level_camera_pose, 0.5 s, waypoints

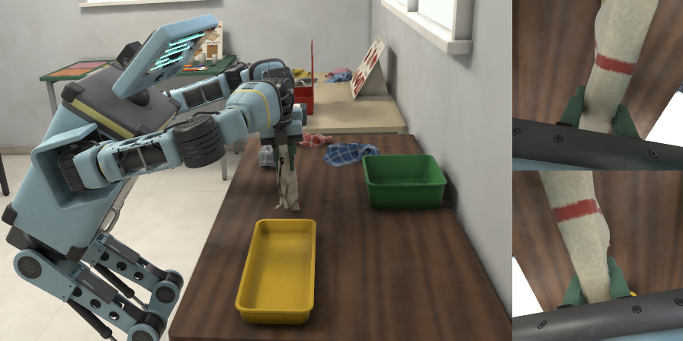R 49 513 1373, 7 100 0, 100 -7 -7, 25. L 60 512 1502, 7 100 -1, -99 8 7, 33. Base. Camera 645, -2 35 93, 100 6 0
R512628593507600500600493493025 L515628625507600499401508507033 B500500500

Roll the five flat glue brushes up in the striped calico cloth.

R508628594507600500600493493018 L510628626507600499400507507026
